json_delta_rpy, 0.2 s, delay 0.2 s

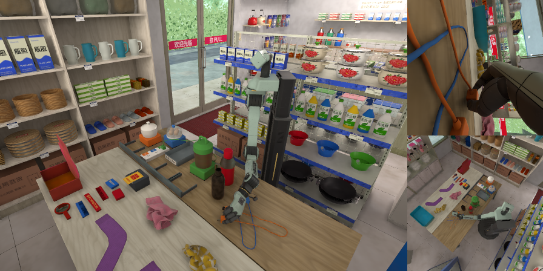R 273 773 24, 71 15 -69, 0 98 21, 13, tips 20 33 148, 21 79 150, 8 52 79, -13 49 71. Base. Camera 280 1626 1043, 11 -86 -49, -99 -11 -1

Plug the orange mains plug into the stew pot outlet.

{"arm": {"position": {"x": -27.6, "y": -15.7, "z": 15.3}, "rotation": {"roll": -6.8, "pitch": -1.8, "yaw": 3.3}, "grip": 0.00}}
